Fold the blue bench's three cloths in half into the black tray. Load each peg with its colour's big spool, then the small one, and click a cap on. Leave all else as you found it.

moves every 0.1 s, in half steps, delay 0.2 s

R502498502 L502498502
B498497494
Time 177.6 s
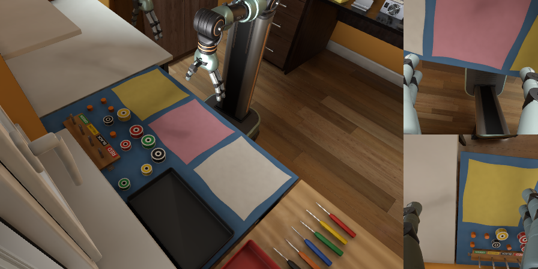C551 R446652515500600500577500436126t500425646i512574647m488574647e497608574 L507658435500600500423500564126t500575645i512426647m488426647e559603495

B494489479
B489481463
B487476455
R495500512 L495494512 B487477457
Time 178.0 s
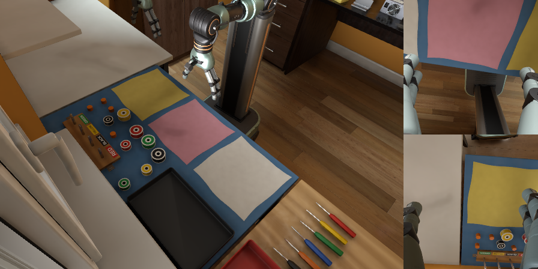C551 R444652521500600501575501433126t500425646i512574647m488574647e497608577 L501659439500600501425499567126t500575645i512426647m488426647e557603497

B492484470
hold
hold
hold
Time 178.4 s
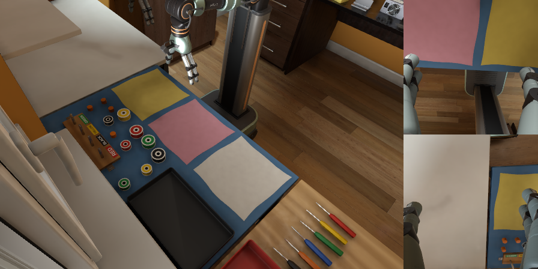C551 R436652545500600499567499426126t500425646i512574647m488574647e496608593 L484657457501600499433501574126t500575645i512426647m488426647e546603506

hold
hold
hold
hold
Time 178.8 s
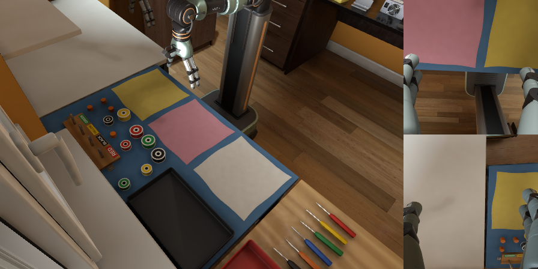C551 R437652540500600501567501426126t500425646i512574647m488574647e496608592 L486659452500600501433500574126t500575645i512426647m488426647e546603505

hold
hold
hold
R502500500 L502502500
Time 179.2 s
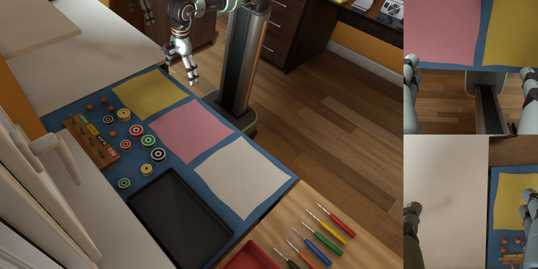C551 R437652542500600500567500426126t500425646i512574647m488574647e496608593 L485658455500600500433500574126t500575645i512426647m488426647e546603506

R502510504e500512500 L502510504e500512500
R502526504e498528500 L502524504e500528500
R502540502e498540500 L502538502e498540498
R502550500e498544500 L500550500e500542498
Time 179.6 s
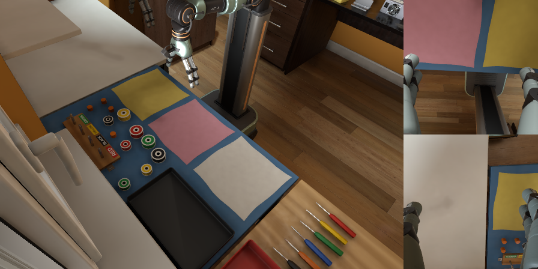C551 R437654542500600500567500426126t500425646i512574647m488574647e496609593 L486660454500600500433500574126t500575645i512426647m488426647e546604506

R502550500e500544500 L500550500e500542498
R502546500e498542500 L502544500e500542498
R502538502e498540500 L502538502e500540498
R502536502e498540500 L502538502e500540498
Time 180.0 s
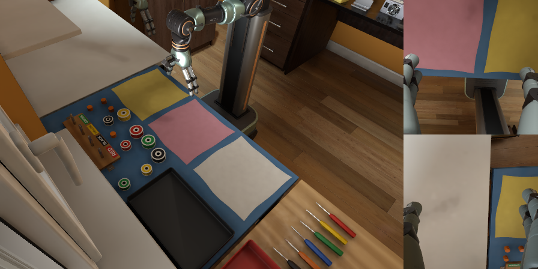C551 R437664542500600500567500426126t500425646i512574647m488574647e496618593 L485671454500600500433500574126t500575645i512426647m488426647e546613506

R502538502e498540498 L502538502e498540498
R500538500e498542498 L502536500e498540498
R500532500e498542498 L502532500e498542500
R502518500e498534496 L500518500e498532500
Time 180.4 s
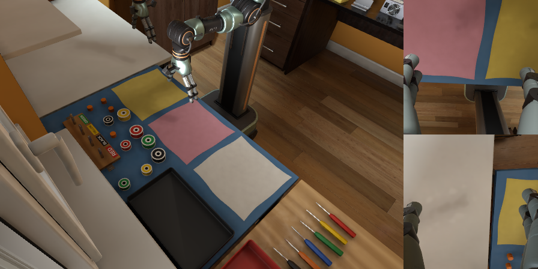C551 R437673542500600500567500426126t500425646i512574647m488574647e496626593 L485679454500600500433500574126t500575645i512426647m488426647e546622506

hold
L502498502
hold
hold
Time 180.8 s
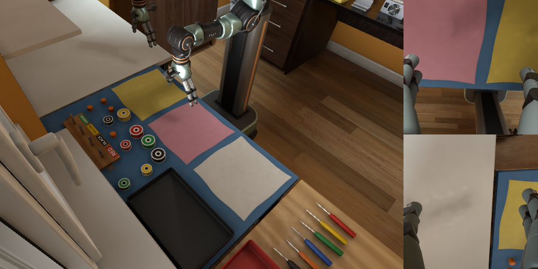C551 R437677542500600500567500426126t500425646i512574647m488574647e496633593 L485683454500600500433500574126t500575645i512426647m488426647e546629506

hold
R500500496500504500500t500507500i500493500m500493500 L500500500500504502500t500492500i500508500m500508500
R499502490498510498500t500512500i500488500m500488500 L498500500502510504500t500488500i500512500m500512500
R497506480496520496500t500511500i500489500m500489500 L496502502504520506500t500489500i500511500m500511500
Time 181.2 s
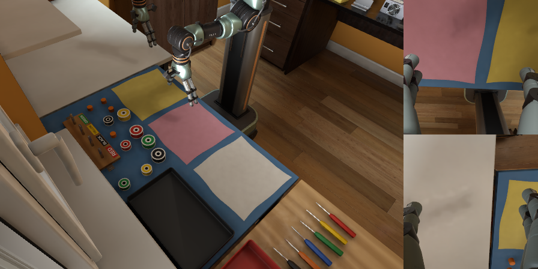C551 R437677542500600500567500426126t500425646i512574647m488574647e496633593 L485683454500600500433500574126t500575645i512426647m488426647e546628506

R496510472496528496500t500509499i500490499m500490499 L494502502505528508500t500491500i500511500m500511500
R494510468496532496500t500507500i500489500m500489500 L492502503505532508500t500493500i500511500m500511500
R496510468494534496500t500506500i500489500m500489500 L490504501505532508500t500494500i500511500m500511500
R496510470494532496500t500506500i500488500m500488500 L490504501503532508500t500494500i500511500m500511500
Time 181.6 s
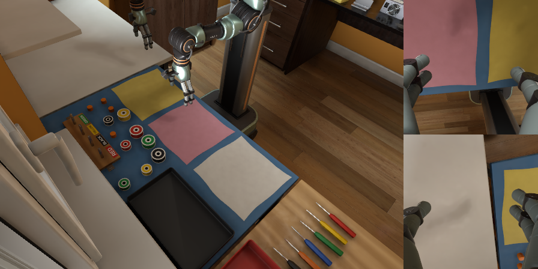C551 R436679537503600498554497416103t500439646i512559647m488559647e494633590 L484684454496600503446495584103t500561646i512441647m488441647e547629505

R496512470496532494500t500507500i500489500m500489500 L492504503503532510500t500494500i500511500m500511500
R496512470496532494500t500507500i500489500m500489500 L490506505503534508500t500493500i500511500m500511500
R498512470494532496500t500508500i500488500m500488500 L490506505502534508500t500492500i500511500m500511500
R496510470494534496500t500508500i500488500m500488500 L488506505500532508500t500491500i500512500m500512500
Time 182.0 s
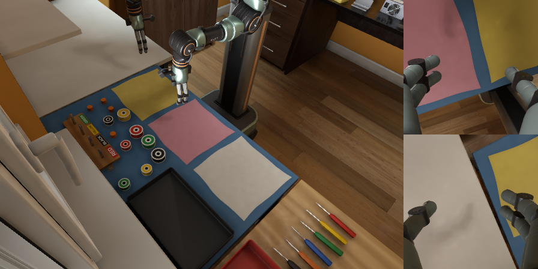C551 R435681530506600494531492405082t500446646i512546647m488546647e491632586 L482685455491599508469489594083t500554646i512454647m488454647e547628502

R496510472496532496500t500509500i500494500m500494500 L490506505500532506500t500491500i500510500m500510500
R498512472496532496500t500509500i500495500m500495500 L488506505500532506500t500491500i500505500m500505500
R498514470496532494500t500509500i500496500m500496500 L488506505498532508500t500491500i500504500m500504500
R498512472498532494500t500503500i500499500m500499500 L488508507498532508500i500501500m500501500
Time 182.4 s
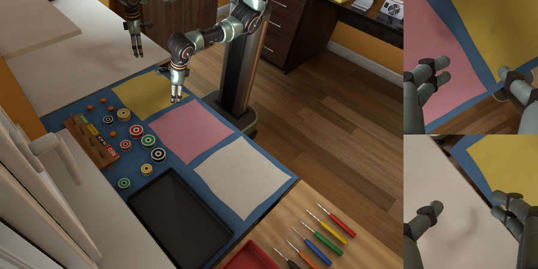C551 R434684523507599489507489401061t500456646i512535647m488535647e489631583 L479687456488599511494488599060t500544646i512466647m488466647e546628501

R498510472498532494500t500508499i500492499m500492499 L488508507498532506500t500493499i500508499m500508499
R498512472498532494500t500503500i500499500m500499500 L486508507498532508500t500497500i500501500m500501500
R498514472498532494500t500505500 L486508507496532508500t500493499i500505499m500505499
R498514474496532494500t500508499i500496499m500496499 L486510507496532508500t500497500i500498500m500498500
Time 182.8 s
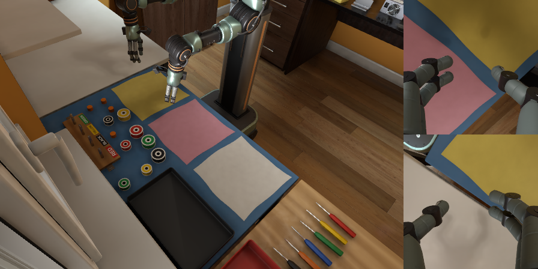C551 R433687516509599486483488402049t500464646i512530647m488530647e486630580 L475689457486598512518490598047t500535646i512471647m488471647e545627501

R498512474498532492500t500503500i500501500m500501500 L484510507496532508500i500498500m500498500
R498512474498532492500 L485510509498532508500
R498514472498532492500 L485510509497532510500
R500514474498532492500 L485512509495532510500
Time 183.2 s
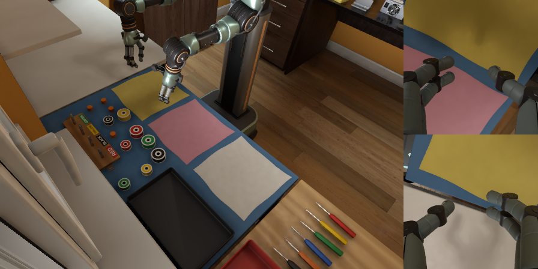C551 R433691510511598483459489409042t500470645i512529646m488529646e484629576 L472691458484598513541495591044t500532645i512470646m488470646e543627501

R500512474498534492500t500499500 L483512509495534510500
R500512474501534490500 L481512511496534508500
R499514476501530490500 L483512509496532508500
R499510482498522494500 L488510507496524508500
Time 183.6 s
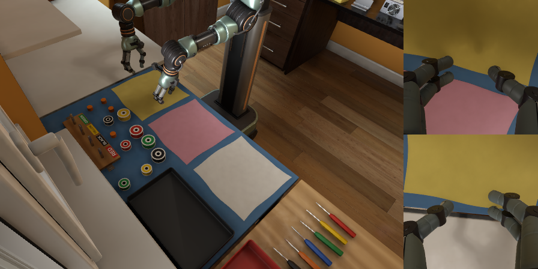C551 R432694504513597479437492422045t500468646i512531647m488531647e481628573 L468694460481597515563500578045t500532646i512470647m488470647e542626500

R501506490498514496500 L492504505498514506500
R500500496500508500500
L502498502
R502498502500500500500
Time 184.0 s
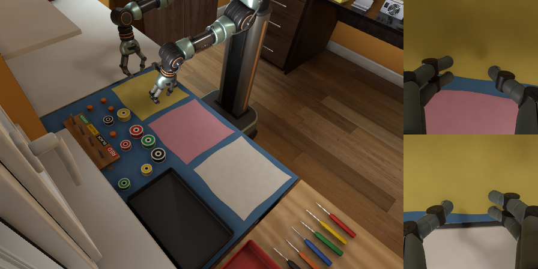C551 R432696500514596477426495432045t500468646i512531647m488531647e478626570 L465696461479596516574505568045t500532646i512470647m488470647e540625500

hold
hold
hold
hold
hold
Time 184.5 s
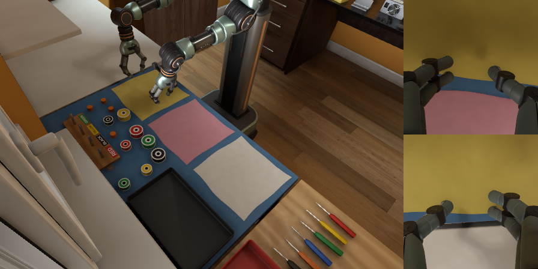C551 R432696500514596478426495433045t500468646i512531647m488531647e478626570 L465696461479596516573505568045t500532646i512470647m488470647e540625500

R504496502 L502496502
hold
R502498502
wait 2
R502500502 L502502502
R502504502 L502506502
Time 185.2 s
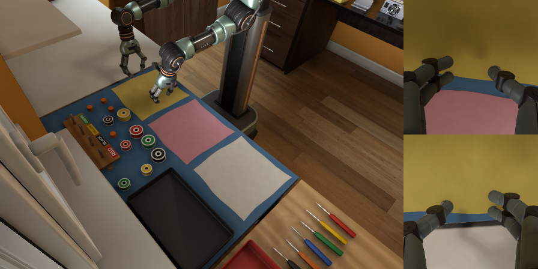C551 R432696500514596478426495433045t500468646i512531647m488531647e478626570 L465696461479596516573505568045t500532646i512470647m488470647e540625500

R502512502 L502512500
R500518500 L502516500
R500520500 L502520500
R502520502 L500520500
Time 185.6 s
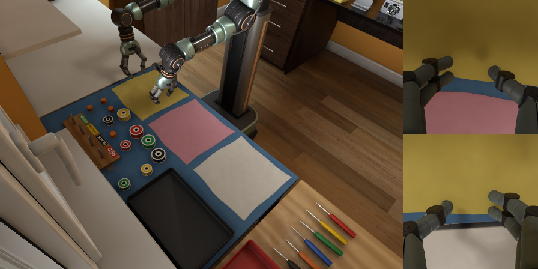C551 R432698501514596478426495433045t500468646i512531647m488531647e478626570 L465698461479596516573505568045t500532646i512470647m488470647e540625500

R502520502 L502520502
R502520502 L502520502
R502514502 L502514502
R502508500 L502508502
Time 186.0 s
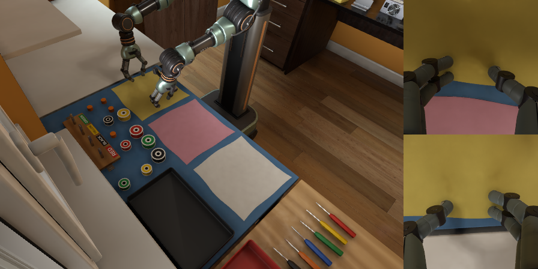C551 R432702501514596478426495433045t500468646i512531647m488531647e477626570 L465703461479596516573505568045t500532646i512470647m488470647e539625498

L502502502
L502502502500502500500
Lt500501500
hold
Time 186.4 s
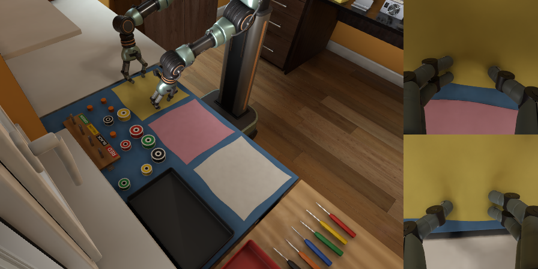C551 R432704500514596478426495433045t500468645i512531647m488530646e476625570 L466704461479596516573505568045t500531645i512470647m488469646e539624497

Rt500504500i500496500m500497500 Lt500496500i500504500m500504500
R502502502498500502500t500505500i500495500m500496500 L502502500498500502500i500505500m500505500
Ri500495500m500495500 Lt500495500
R502502502498500502500t500505500i500495500 L502502500498500502500t500495500i500505500m500505500
Rt500505500i500495500m500495500 L500502500498500502500t500495500i500505500m500505500
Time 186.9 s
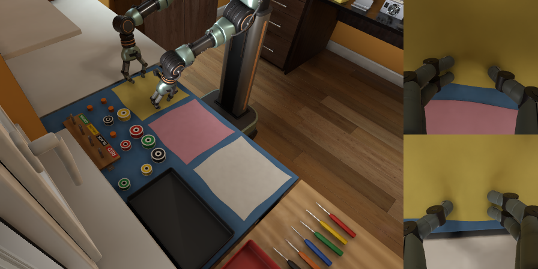C551 R432704500513596477426494433043t500468646i512528647m488529646e476625570 L466704461479596516574505567042t500531646i512472647m488471646e539624498

R500502500498500502500t500505500i500495500m500496500 Lt500495500i500505500m500505500
R498502500498500504500t500506500i500495500m500496500 L500502500496500504500t500494500i500505500m500505500
R498502500498500504500i500495500m500496500 Li500505500m500505500
R500502500498500504500t500506499i500495500m500496500 Lt500494499i500505500m500505500
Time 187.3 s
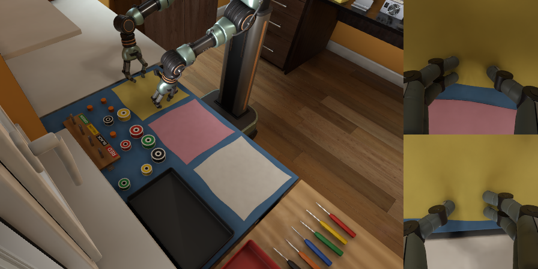C551 R432704501513596476426494433035t500471646i512522647m488524646e477626570 L466704462478596515574506567035t500530646i512478647m488477646e539625498

R500504500496500504500t500506499i500495500m500496500 L498504498496500504500t500493499i500505500m500505500
R500504498496500504500t500506499i500495500m500496500 L498504498496500506500i500505500m500505500
R498504498496500504500i500495500m500496500 L500504500496500506500i500505500m500505500
R498504498496500506500i500495500m500496500 L498504498496500504500t500494500i500505500m500505500
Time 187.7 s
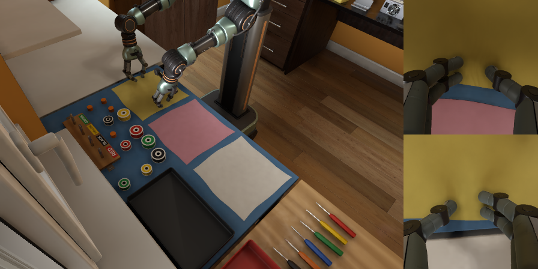C551 R432704501511596475426491433028t500473646i512517647m488519646e478626571 L466704462477596513574508567027t500527646i512483647m488482646e540625499

R498504500496500506500t500505500i500495500m500496500 L498504498496500504500i500505500m500505500
R500504500496500506500i500495500m500496500 L498504498496500506500t500494500i500505500m500505500
Rt500501500i500495500m500496500 L500506500496500506500t500494499i500505500m500505500
R498506498496500504500i500495500m500496500 L498506498496500504500t500493499i500505500m500505500
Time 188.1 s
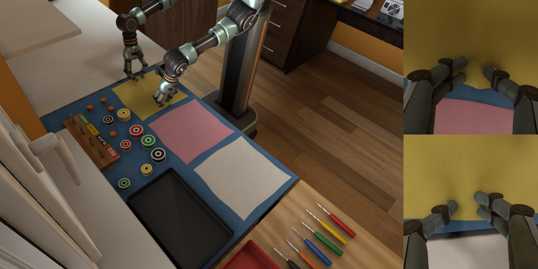C551 R432704501509596473427488433022t500474646i512511647m488515646e479627572 L466704462474596512573512567019t500525646i512489647m488488647e541626501

Ri500495500m500496500 L498506498i500505500m500505500
Ri500495500m500495500 Li500505500m500505500
Rt500501500i500494500m500495500 L500506500498500502500t500494500i500505500m500505500
Rm500495500 Li500505500m500505500
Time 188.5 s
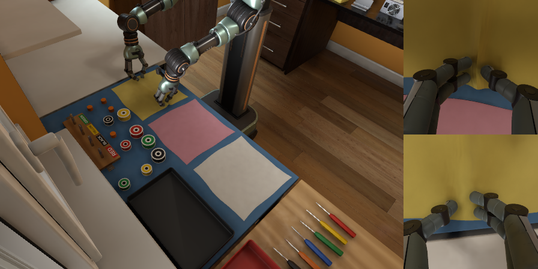C551 R432704501508595471427486433017t500474646i512506647m488510646e480628573 L466704462472596510573514567010t500521646i512494647m488493647e542627502

Rm500495500
Rm500495500 Lt500493500
Rm500495500 Lt500493499
Rt500508498i500495497m500496498 L496506498t500492499
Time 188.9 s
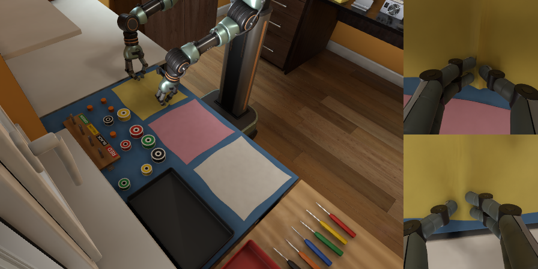C551 R432704501507595471427486433012t500474646i512501647m488505647e480627573 L466704462472596510573514567003t500519646i512499647m488498647e543627502

Rt500520493i500486492m500488493 Lt500492499
Rt500531487i500479487m500482488 Lt500492499
Rt500527487m500483489 Lt500492499
Rt500518491i500487492m500488493 Lt500491499
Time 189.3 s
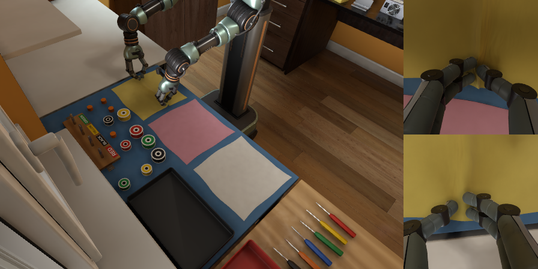C551 R432704501507596471427486433001t500479644i512496644m488499645e480628573 L466704462472596510573515567000t500516647i512500647m488499647e543627502

R502498502500500502500t500517492m500488494 Lt500487494i500507496m500508496
Rt500517491 Lt500476488i500516491m500517491
Rt500518491i500486491m500487493 Lt500467479i500524485m500525485
Rt500519490m500486492 Li500524485m500524485
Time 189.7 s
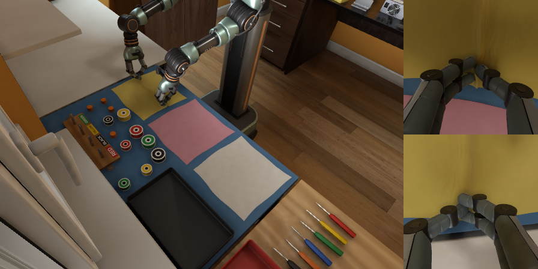C551 R432705501507595471427485433000t500489641i512492642m488493642e481628573 L466704462472596510573515567000t500514647i512499647m488498647e543627502

hold
Rt500496504i500508504m500508504
Rt500497504
hold
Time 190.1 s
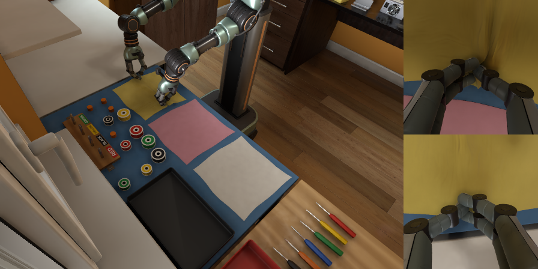C551 R432705501506595471427485433000t500489641i512492642m488492642e481628573 L465704461472595509573515567000t500512646i512503645m488500646e543627502

Rt500501502m500505503 Li500520487
Rt500503501
Rt500504501
Rt500505500
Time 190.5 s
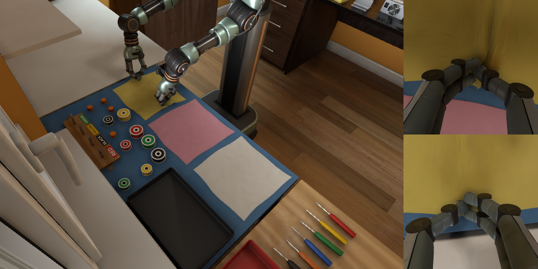C551 R432704501506595471427485433000t500488645i512500646m488497645e481628573 L465704462472595509573515567000t500512646i512503645m488500646e543627502

Rt500506500
Rt500506499
Rt500507499
Rt500507499
Rt500507499
Rt500511495i500492497m500494498
Rt500522487i500483491m500485492
Rt500531478i500476485m500478486
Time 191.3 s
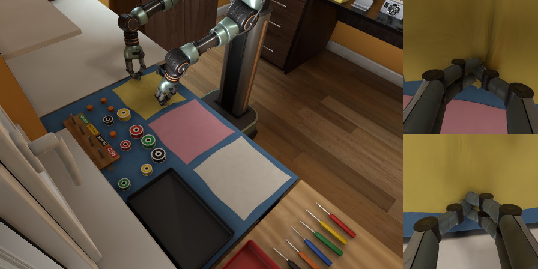C551 R432704501507596471427485433000t500492647i512502647m488500646e481628573 L465704462472595509573515567000t500512646i512503645m488500646e543627502

Rt500530479i500477485m500478486
Rm500479487 Lm500523486
Rt500524483i500481488m500481488
hold
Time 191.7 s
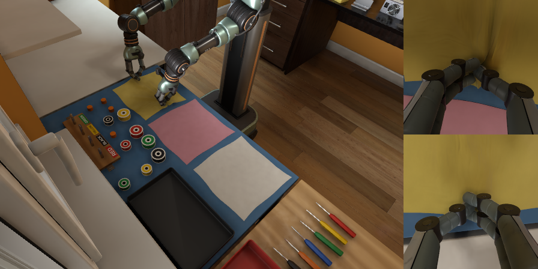C551 R432704500506595471427484433000t500500643i512496644m488496644e481628573 L465704461472595509573515567000t500512646i512503645m488500646e543627502

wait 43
Li500519488
hold
hold
hold
hold
hold
hold
hold
hold
hold
hold
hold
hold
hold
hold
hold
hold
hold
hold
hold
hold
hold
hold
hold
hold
Rt500522484i500483489m500482489 Lt500470481m500522486
R502500502500500498500t500510492i500495495m500495495 Lt500481489i500506495m500510493
R502500502502500496500t500485501i500516501m500516501 L504504500502500498500t500504498i500482502m500486500
R500498500t500470503i500531503m500530503 L502502500502500496500t500520500i500468502m500471501
R498496498502500498500t500471504i500535504m500537503 L502500500502500496500t500525501i500468502m500472501
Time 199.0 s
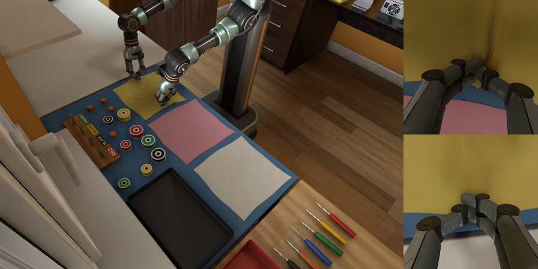C551 R432704501507595471427485433000t500500642i512496644m488497644e481628573 L465704462472595509573515567000t500511645i512503644m488499646e543627502

R500494500502500496500t500473505m500532504 L502498502502500498500t500523501i500473501m500468500
R502494502502500496500t500483502m500516501 L504500502504500496500t500517501i500487500m500485500
R502494502504500496500t500486501 L504502502504500496500t500514501m500494500
R502494500t500489500 L504500502502500496500t500511501i500499500m500501500
